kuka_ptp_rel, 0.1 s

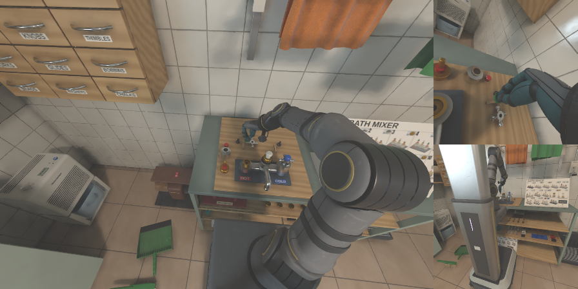R joints 33 13 34 111 33 37 -72, 488 74 888, 1 0 -100, 68 73 0, 0, tips 13 36 104, 17 43 104, 3 48 105. Torso joints 438. Base. Camera 15 166 1405, 63 6 -77, 9 -100 0

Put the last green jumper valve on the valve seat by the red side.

PTP_REL {A1 0.07, A2 -0.12, A3 0.03, A4 0.20, A5 0.17, A6 -0.04, A7 -0.16}
